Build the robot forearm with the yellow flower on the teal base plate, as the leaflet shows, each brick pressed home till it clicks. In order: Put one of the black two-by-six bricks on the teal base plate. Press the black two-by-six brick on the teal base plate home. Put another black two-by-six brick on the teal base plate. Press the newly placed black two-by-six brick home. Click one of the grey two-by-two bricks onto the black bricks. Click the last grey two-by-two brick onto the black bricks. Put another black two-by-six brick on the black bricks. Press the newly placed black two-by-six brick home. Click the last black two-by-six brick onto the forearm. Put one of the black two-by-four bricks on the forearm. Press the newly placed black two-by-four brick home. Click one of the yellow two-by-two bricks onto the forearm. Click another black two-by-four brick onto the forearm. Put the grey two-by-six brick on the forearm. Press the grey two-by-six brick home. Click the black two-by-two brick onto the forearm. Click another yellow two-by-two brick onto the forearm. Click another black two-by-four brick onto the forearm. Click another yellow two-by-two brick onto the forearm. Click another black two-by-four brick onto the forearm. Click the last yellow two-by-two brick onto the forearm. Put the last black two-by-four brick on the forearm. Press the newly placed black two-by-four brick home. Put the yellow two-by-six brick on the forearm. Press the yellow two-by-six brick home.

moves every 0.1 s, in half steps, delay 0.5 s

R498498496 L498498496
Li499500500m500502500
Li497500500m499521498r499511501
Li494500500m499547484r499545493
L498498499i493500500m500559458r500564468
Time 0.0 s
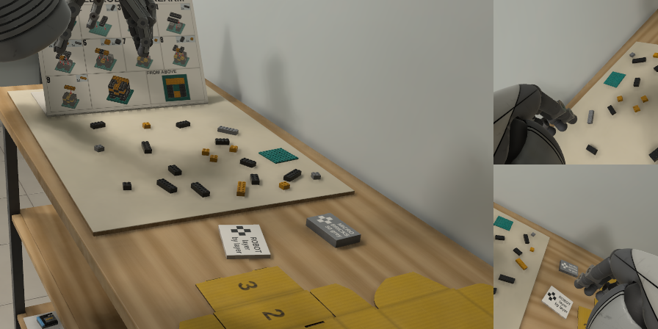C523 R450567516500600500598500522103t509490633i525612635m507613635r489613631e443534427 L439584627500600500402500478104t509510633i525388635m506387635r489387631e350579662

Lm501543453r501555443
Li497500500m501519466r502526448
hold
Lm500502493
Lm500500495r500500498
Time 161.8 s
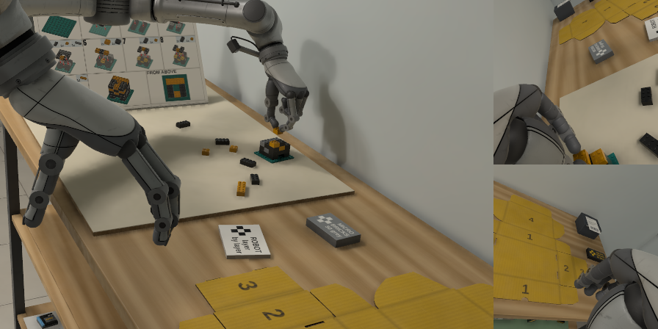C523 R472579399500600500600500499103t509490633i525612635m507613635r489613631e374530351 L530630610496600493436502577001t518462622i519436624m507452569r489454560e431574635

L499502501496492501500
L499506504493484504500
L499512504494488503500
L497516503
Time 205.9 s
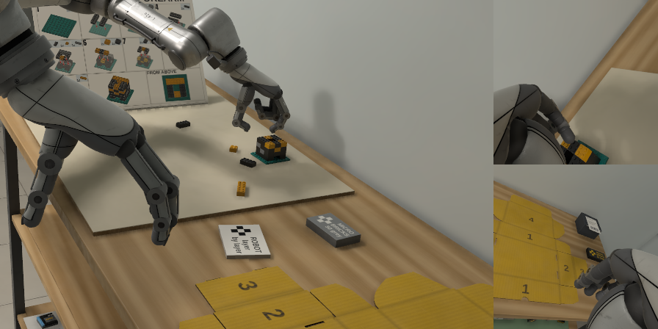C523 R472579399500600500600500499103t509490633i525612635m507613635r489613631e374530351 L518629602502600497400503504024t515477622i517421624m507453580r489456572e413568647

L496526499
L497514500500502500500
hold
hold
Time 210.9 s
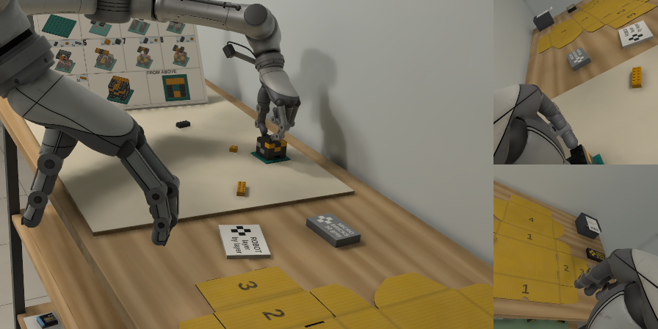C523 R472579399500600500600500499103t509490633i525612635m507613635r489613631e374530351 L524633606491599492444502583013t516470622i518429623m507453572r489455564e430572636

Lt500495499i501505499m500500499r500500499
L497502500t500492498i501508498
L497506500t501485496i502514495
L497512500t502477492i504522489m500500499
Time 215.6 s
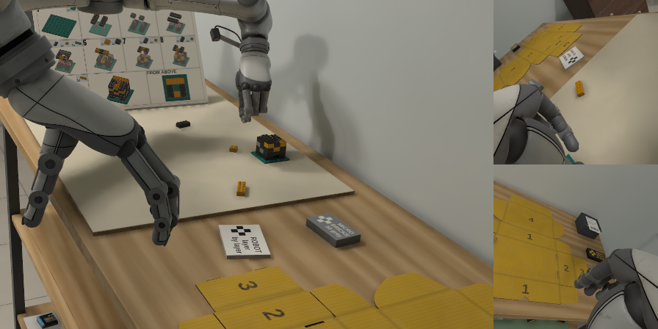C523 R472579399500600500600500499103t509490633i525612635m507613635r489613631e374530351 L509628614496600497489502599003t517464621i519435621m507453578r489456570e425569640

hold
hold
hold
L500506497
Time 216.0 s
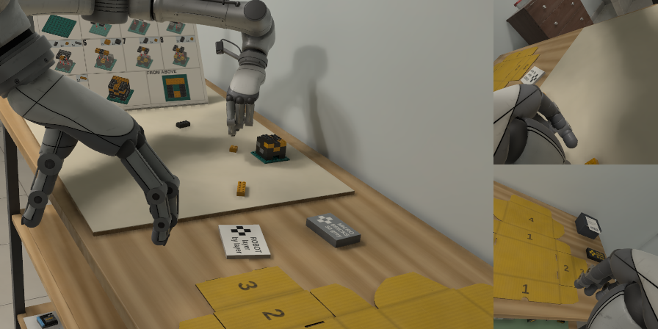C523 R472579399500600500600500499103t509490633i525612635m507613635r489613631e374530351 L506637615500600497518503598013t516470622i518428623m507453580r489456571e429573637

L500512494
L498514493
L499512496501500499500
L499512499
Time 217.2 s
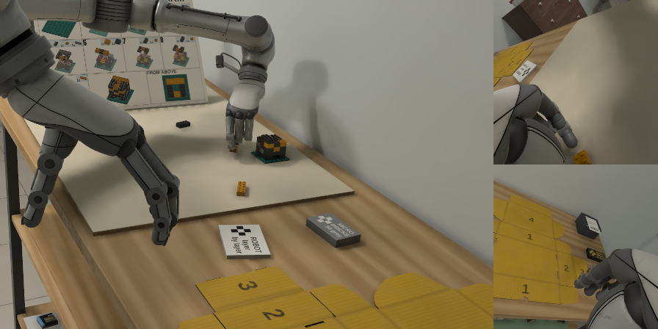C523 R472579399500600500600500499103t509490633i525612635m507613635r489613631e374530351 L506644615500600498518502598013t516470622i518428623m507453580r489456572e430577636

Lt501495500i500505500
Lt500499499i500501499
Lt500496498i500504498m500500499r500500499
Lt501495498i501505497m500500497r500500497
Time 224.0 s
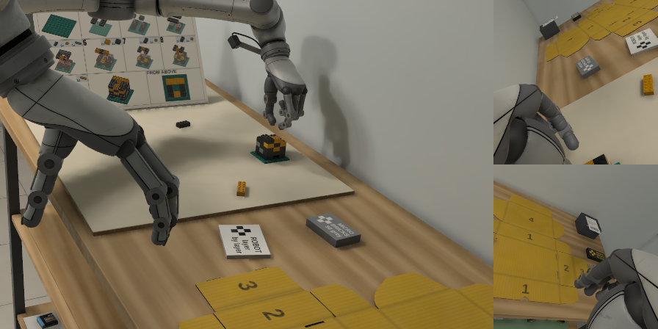C523 R472579399500600500600500499103t509490633i525612635m507613635r489613631e374530351 L528627607495599489445506584009t517468622i519431624m507453580r489456571e432570635

L434492548503456497500t499508500
L430496549503444497500
L432504548503438500500
L439506544503436500500
L444506541503434500500
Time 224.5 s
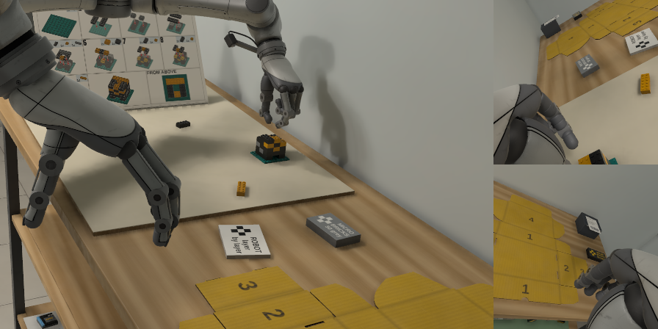C523 R472579399500600500600500499103t509490633i525612635m507613635r489613631e374530351 L524627609495599489443506582013t516470622i518428624m507453580r489456571e428568638

L446506536503436500500
L445506534503436500500
L447506535503434500500
L448506536503434500500
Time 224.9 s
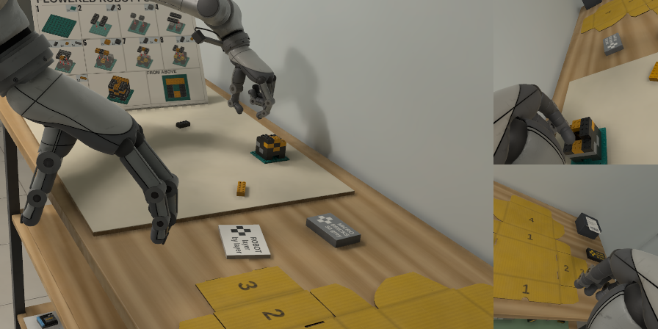C523 R472579399500600500600500499103t509490633i525612635m507613635r489613631e374530351 L512626619500600491419505559024t515477622i517422624m507453580r489456571e406557650

L447506541504434501500
L444506544504434501500
L441512546503436503500
L441520546503440503500
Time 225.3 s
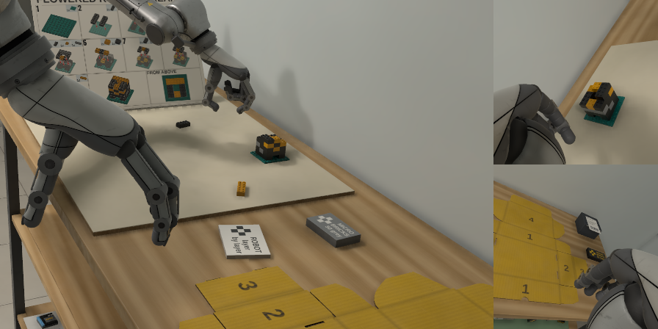C523 R472579399500600500600500499103t509490633i525612635m507613635r489613631e374530351 L499628629503600495400503509024t515478622i517422624m507453580r489456571e391548653

L448528539503452503500
L458532532501466504500
L469528523500482503500
L479522516
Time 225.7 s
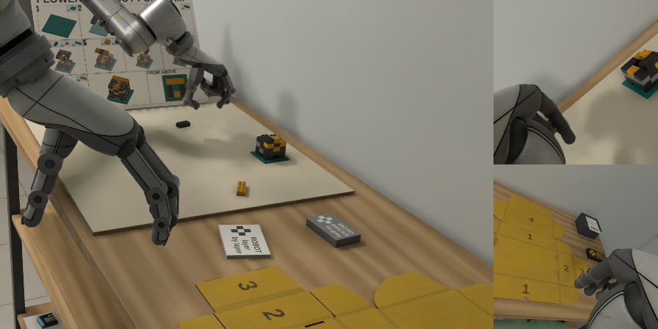C523 R472579399500600500600500499103t509490633i525612635m507613635r489613631e374530351 L487630637504600499408503461024t515478622i517422624m507453580r489456571e383545653

L490510507
hold
hold
L499512501
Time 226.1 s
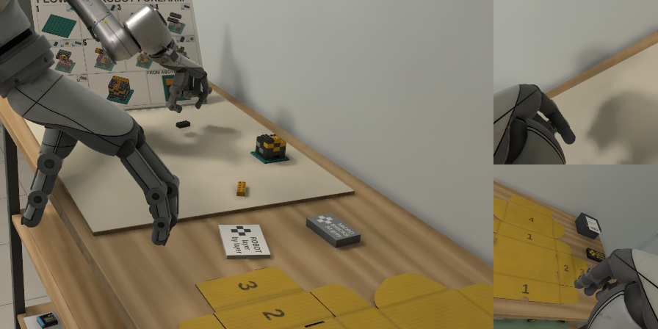C523 R472579399500600500600500499103t509490633i525612635m507613635r489613631e374530351 L476635646502600501427502431024t515478622i517422624m507453580r489456571e381544653

L497524503
L497524503
L499516501
L499510499
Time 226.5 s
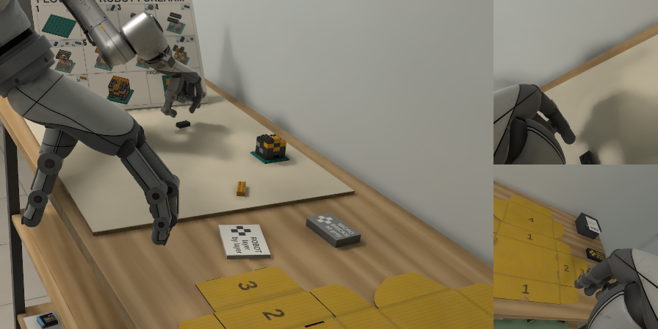C523 R472579399500600500600500499103t509490633i525612635m507613635r489613631e374530351 L474639648502600501429502429024t515478622i517422624m507453580r489456571e381544653

L499506499t500497500i500503500
L497502500t501494500i501506500
hold
Lt501495500i501506500
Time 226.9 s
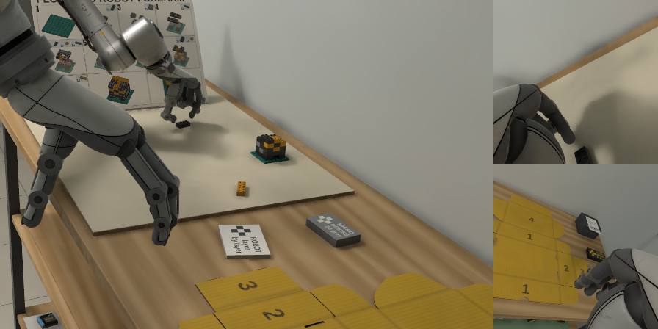C523 R472579399500600500600500499103t509490633i525612635m507613635r489613631e374530351 L474643648501600501429502429024t515478622i517422624m507453580r489456571e381547654

Lt501495500i501506500
Lt501495500i501506500
Lt500499499i500502499
Lt500496498i500504497m500500499r500500499
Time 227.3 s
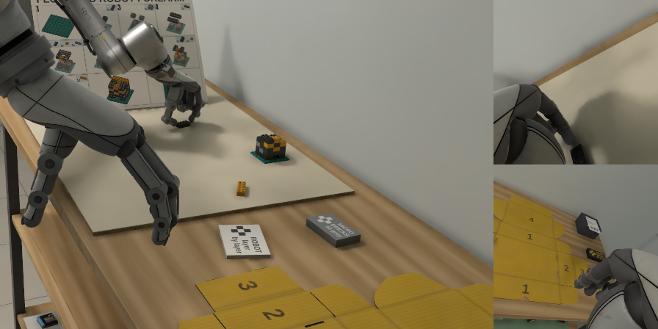C523 R472579399500600500600500499103t509490633i525612635m507613635r489613631e374530351 L474644648501600501429502429021t515475623i517424624m507453580r489456571e382548654

L499498499t500495498i500505497m500500497r500500497
L499484499t501494499i501505498m500500496
L500466497500504500500t501493499i501506498r500500497
L510444490500518500500i501507498m500500497r500500497
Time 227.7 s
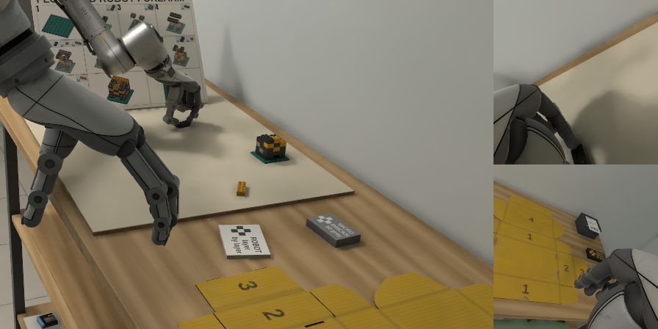C523 R472579399500600500600500499103t509490633i525612635m507613635r489613631e374530351 L474644649501600501429502429013t516471623i518430625m507453580r489456571e382548654

L525432483499536499500t500492498m500500497r500500497
L547444468499554499500t500491497i501509497m500500497r500500497
L563466458499564499500t501491498m500500497r500499497
L570482453497568497500
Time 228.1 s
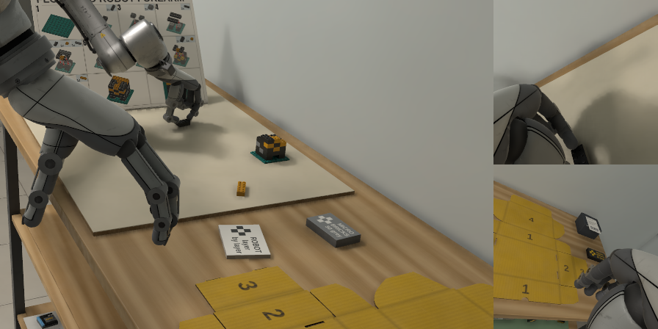C523 R472579399500600500600500499103t509490633i525612635m507613635r489613631e374530351 L474642648501600501429502430013t516471622i518430624m507453577r489456568e382547654

L567490456496570499500t501491498m500500497r500499497
L564492459496570499500e548528499
L563492461496568499500t501491497m500500497r500499498e558522495
L563490458499570499500
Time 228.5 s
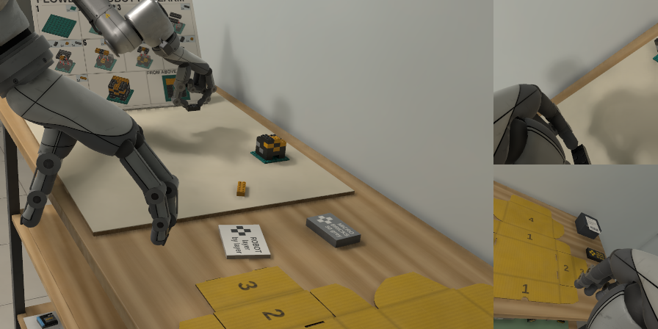C523 R472579399500600500600500499103t509490633i525612635m507613635r489613631e374530351 L480632644502600500414502449013t516471623i518430624m507453574r489456565e380541653

L563492455499570499500
L564490454497570500500t501491497m500498499r500499499
L566490452497570503500
L571492449497568503500
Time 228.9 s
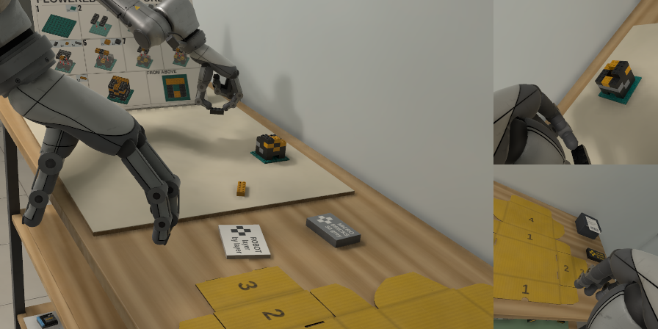C523 R472579399500600500600500499103t509490633i525612635m507613635r489613631e374530351 L496629634501600496400501505013t516470623i518430624m507453570r489455562e387547653

L573496448499564501500
L566502452500548500500
L553508462500532500500
L536508474500516500500
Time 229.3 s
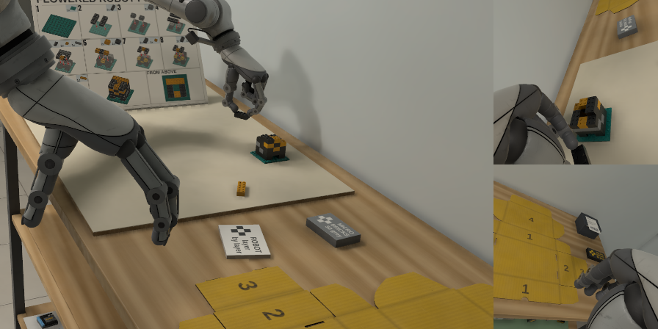C523 R472579399500600500600500499103t509490633i525612635m507613635r489613631e374530351 L511627624499600495416502554013t516470623i518430624m507452568r489454561e404554650

L522508483
L510506493
L501502499501500499500t500491497
Lt500491497
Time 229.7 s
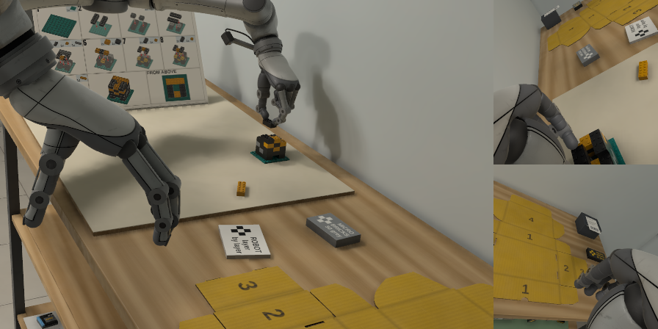C523 R473579399500600500600500499103t509490633i525612635m507613635r489613631e374530351 L526628614495600494445502583014t516470623i518430624m507451568r489454560e428567638

Lt500491497
Lt500491497
L499500501499500504500t500491498
L500504500496500507500t500491498
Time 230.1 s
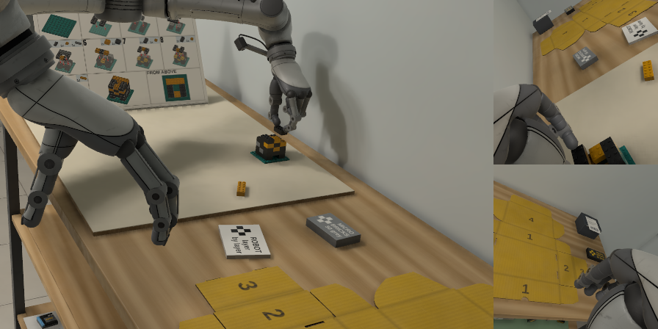C523 R472579399500600500600500499103t509490633i525612635m507613635r489613631e374530351 L531629611495600494448502586014t516470623i518430624m507451568r489454560e437570631

L501510499t500491497
L499514499t500491497
L497512500t500491497
L494508500t500491497
L494504500t500491497
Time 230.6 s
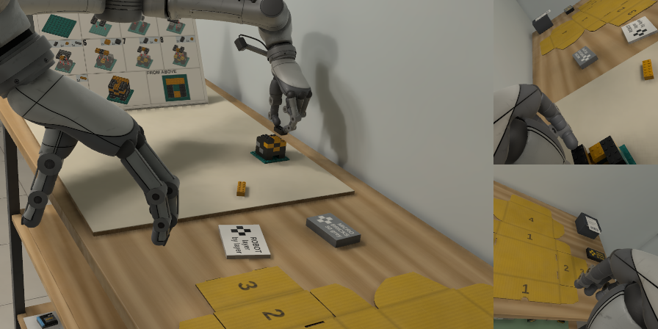C523 R472579399500600500600500499103t509490633i525612635m507613635r489613631e374530351 L531630611494600494449502586014t516470622i518430624m507451568r489454560e437570631

L494500497t500491497
Lt500491497
Lt500491498
Lt500491498
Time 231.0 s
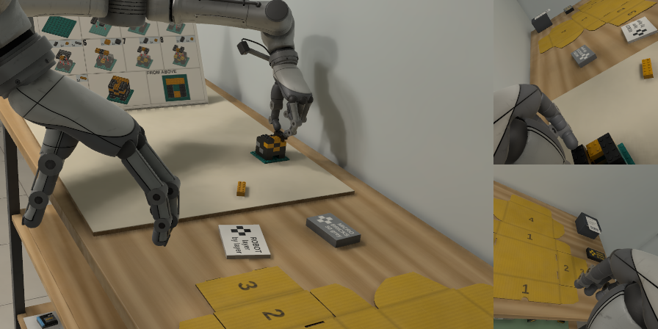C523 R472579399500600500600500499103t509490633i525612635m507613635r489613631e374530351 L531632611492599493449502586014t516470622i518430624m507451568r489454560e439572629

Lt500491498
Lt500491497
L499500499t500491497
L500502497t500491497
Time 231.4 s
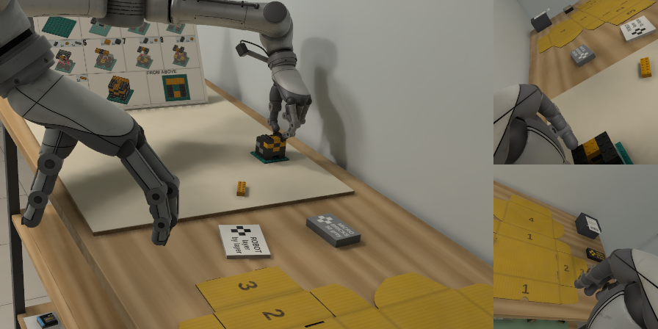C523 R472579399500600500600500499103t509490633i525612635m507613635r489613631e374530351 L530633610492599493449502586014t516470622i518430624m507451568r489454560e438572630

Lt500491498
Lt500491498
Lt500491498
Lt500491497
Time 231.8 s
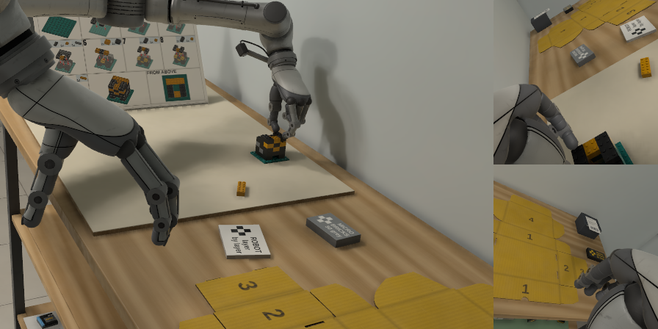C523 R472579399500600500600500499103t509490633i525612635m507613635r489613631e374530351 L530633610492599493449502586014t516471623i518430624m507451568r489454560e438572630

Lt500488497i502511496r500500501
L497506500t501480493i503518491m500501501
L497512500t502473489i505525486
L497518500t502472489
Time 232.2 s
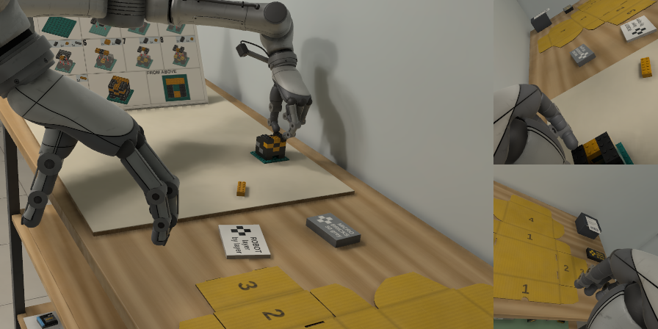C523 R472579399500600500600500499103t509490633i525612635m507613635r489613631e374530351 L530633610492599493449502586014t516471623i518430624m507451568r489454560e439572629

L497524500500500500500t502472489m500500499r500500499e507506493
L496528499504500496500t502473490
L496532499506502494500t503472490
L496532501497502506500t503472490
L499532501489502517500t503472491
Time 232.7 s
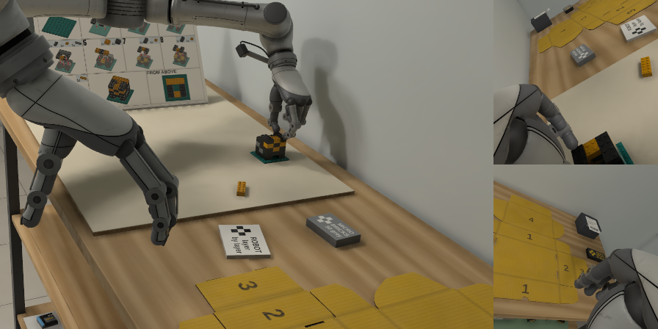C523 R472579399500600500600500499103t509490633i525612635m507613635r489613631e374530351 L531633610493599493449502586014t516471622i518430624m507452569r489454561e439572629

L497532500496502507500t503472491
L494528500507502493500t503472491
L493520502506502494500t503471491
L494512503499500504500t503471491
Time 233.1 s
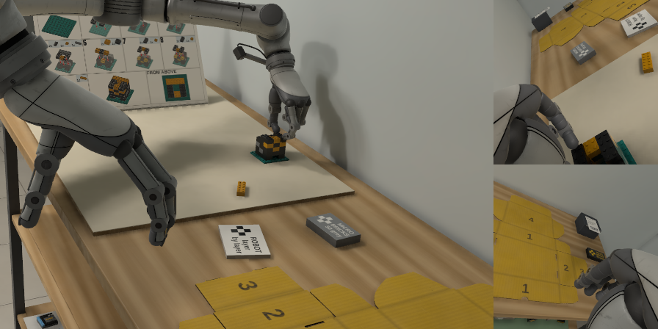C523 R471579399500600500600500499103t509490633i525612635m507613635r489613631e374530351 L531634610496600495448502586014t516472621i519430623m507452568r489454560e437572630

L496504501t503471491
L496498499499498501500t502478494i502519492
Lt501493498i501507497
Lt500501499i500500499
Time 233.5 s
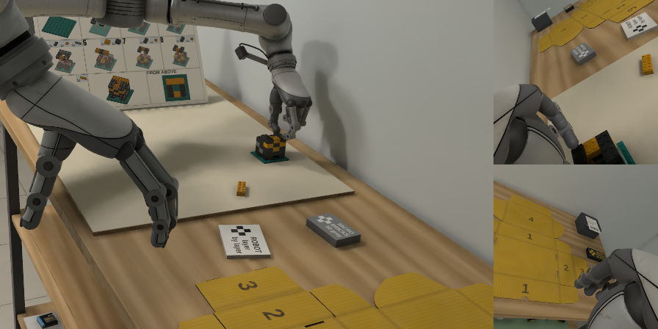C523 R472579399500600500600500499103t509490633i525612635m507613635r489613631e375530351 L531634610495600494448502586015t516472621i519431622m507452568r489454560e439572629

L496500501t500502499
Li500499499
Lt500502500i500498500
L497498500t499504500i500496500
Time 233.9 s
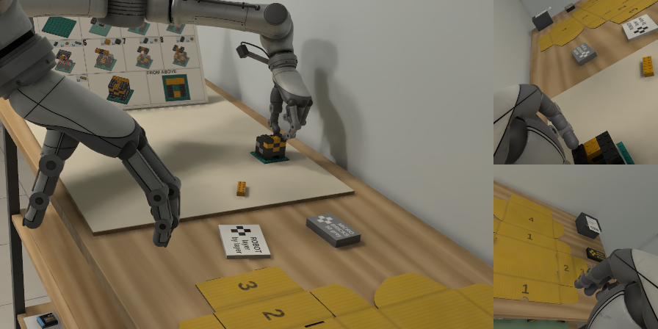C523 R472579399500600500600500499103t509490633i525612635m507613635r489613631e374530351 L531634610492599493447502585014t516471623i518431623m507452568r489454560e439572629

Lt500503500i500496501
Li499496501m500501504r500501504
Li499497501m500501506r500503507
L497496500i499498500m500499508r500502508
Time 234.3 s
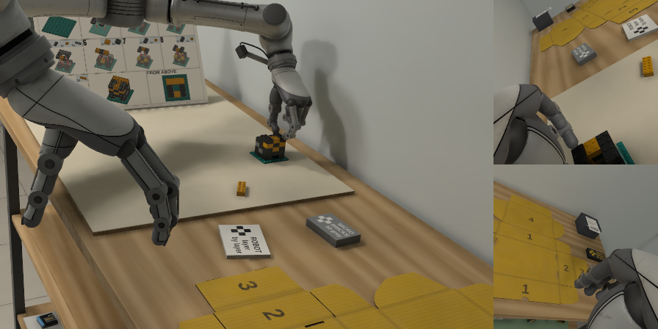C523 R472579399500600500600500499103t509490633i525612635m507613635r489613631e374530351 L531634610492599492447502585016t516473622i519430622m507452568r489454560e438572630

L497488500t500499500m500500507r500501506
L497476500i499499500m500500506r500500504
L497466500
L499464499m500500502r500501502
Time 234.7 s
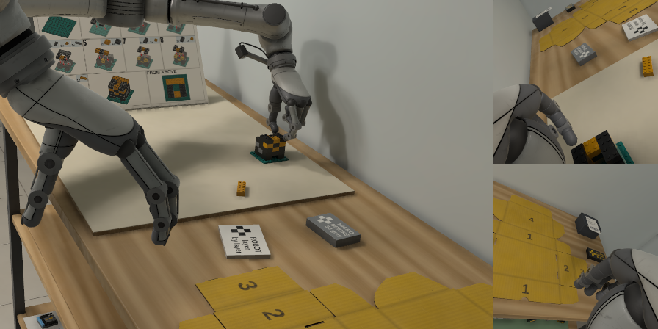C523 R472579399500600500600500499103t509490633i525612635m507613635r489613631e374530351 L530634610492599492447502585021t515476622i518425623m507452570r489454562e438572630

L499478499
L497492500r500500501
Lm500500501
hold
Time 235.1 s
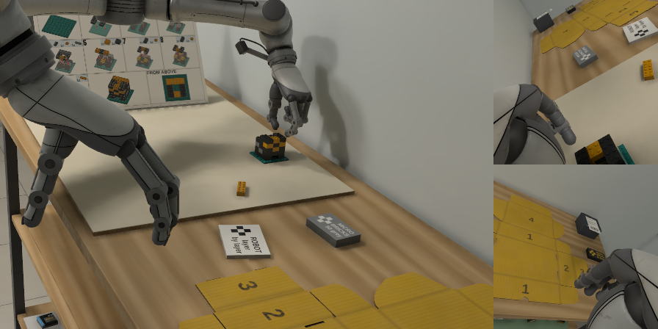C523 R472579399500600500600500499103t509490633i525612635m507613635r489613631e374530351 L530631610493599493447502585021t515475622i517424623m507453578r489456570e438571630

L497500500t500499500i500501500
L496508499t501495500i501505500
L494516500500502497500t501492500i501508500
L494518500t501490500i501510500
L494514500500500497500t500499500i500502500e500502500
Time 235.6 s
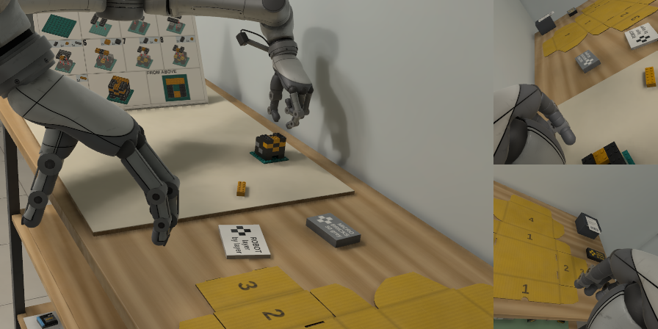C523 R472579399500600500600500499103t509490633i525612635m507613635r489613631e374530351 L530627610493599493447502585021t515475622i517423623m507453580r489457571e437569631

Lt501491497i502509496m500500498r500500498
L497500500t500499500i500502500m499500500r500501500
Lt500497501i500503501r500500501
Lt500499502i499500502m500500501r500500501
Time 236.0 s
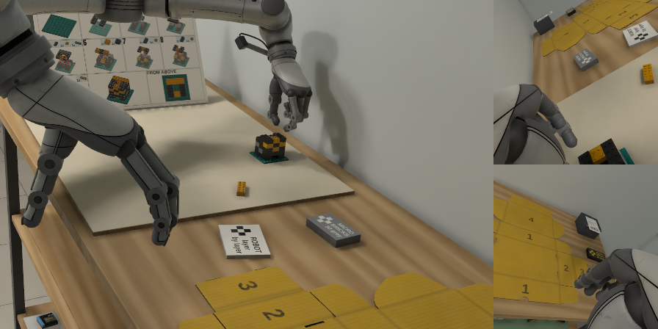C523 R472579399500600500600500499103t509490633i525612635m507613635r489613631e374530351 L530630610493600493448503585013t516470622i518429623m507453580r489456571e437570631

Lt500496500i501504499
L497500500t501487495i502514493m500500497r500500497
L497502500t500499500i500501500m500500501r500500499
L499506499m500500501r500500501
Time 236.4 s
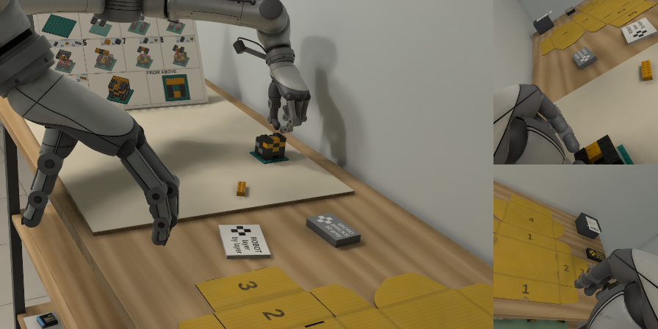C523 R472579399500600500600500499103t509490633i525612635m507613635r489613631e374530351 L530631610494600493448503585003t517464621i519436622m507453579r489457571e436570632

L499514499501500504500r500500502
L499522499502500507500r500500501
L499528499502502510500
L500536500503502508500
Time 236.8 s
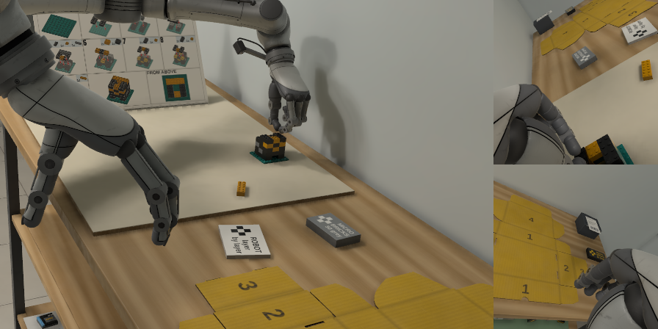C523 R472579399500600500600500499103t509490633i525612635m507613635r489613631e374530351 L530631610494600493448503585000t518460621i519440622m507453579r489457571e436570631

L497536500508500497500i500499501
L496534501511500486500t500496500i500502500m500500498r500500498
L493532504500500483500t500495500i500503500m500500496r500500497
L493532507484500488500t500494501r500500497
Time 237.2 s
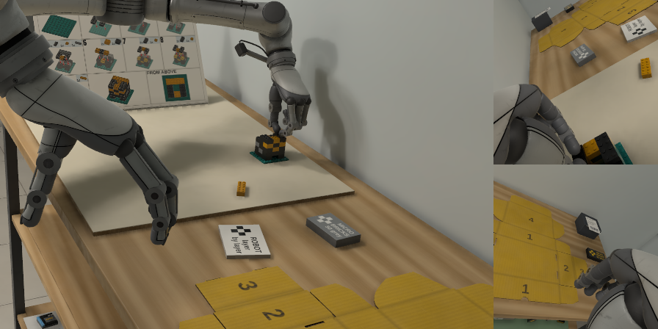C523 R472579399500600500600500499103t509490633i525612635m507613635r489613631e374530351 L530633610492599493448502585000t518461621i519438622m507453580r489457572e438571630

L496532507480502503500t500495501i500504500m500500497r500500497
L500530506485502516500t500495501m500500497r500500497
L499520501499500513500t500497501i501505499m500500497
L497508500511500503500t500497500r500499498
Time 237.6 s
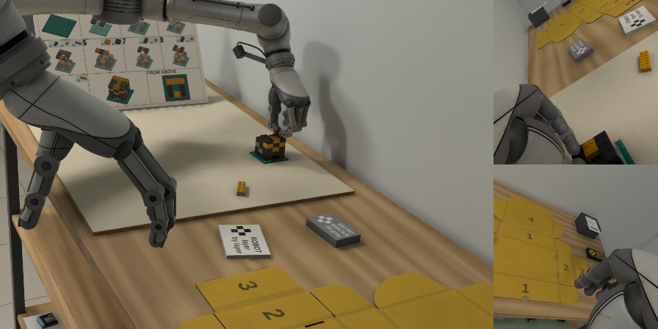C523 R472579398500600500600500499103t509490633i525612635m507613635r489613631e375530351 L530634610495600498448499585000t518462619i520440620m507453580r489457571e437571630

L494496503510500498500t499501502i500500501m499500500r500499500
L493482504t498509503i499493503m500501503r500500503
L494472503t498514503i498487503m500500506r500501506e500480503
L496468499t498513502m500500506
